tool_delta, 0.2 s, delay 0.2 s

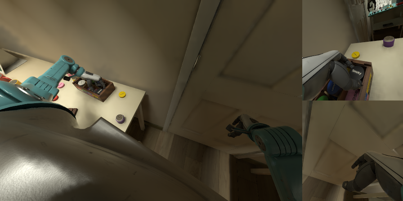R 371 478 155, 0 100 1, 61 -1 80, 33, tips 16 14 124, 15 79 125, 6 44 74. L -342 561 443, 10 94 -32, -94 -1 -33, 28, tips 15 -17 124, 15 -75 126, 6 -45 63. Base. Head 31 57. Camera 621, 0 84 54, 100 0 0

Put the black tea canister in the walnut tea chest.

R500500500500500500499t500500500i500500500m500500500 L500501502499500500505t500503500i500496500m500500500 B500500500
